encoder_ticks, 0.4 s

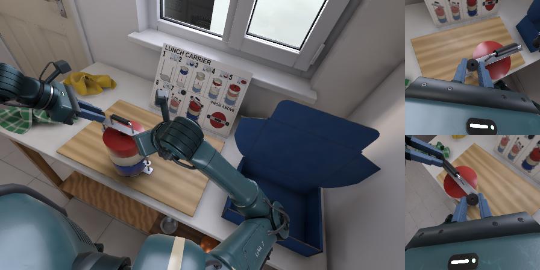R joints 49 38 -35 140 -121 93 31, 393 -79 985, 51 50 -70, 70 -72 -1, 26. L joints 118 55 -116 128 -105 39 36, 450 98 966, 48 -51 -71, -73 -68 -1, 25. Torso joints 315. Base. Camera 74 -215 1387, 67 -1 -74, 15 -98 14
2605,2478,1651,3643,676,3102,2396,26,3390,2669,724,3510,854,2487,2457,25,315,0,0,2048

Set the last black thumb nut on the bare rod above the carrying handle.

2605,2473,1645,3639,669,3100,2396,16,3390,2669,724,3509,862,2485,2453,18,315,0,0,2048
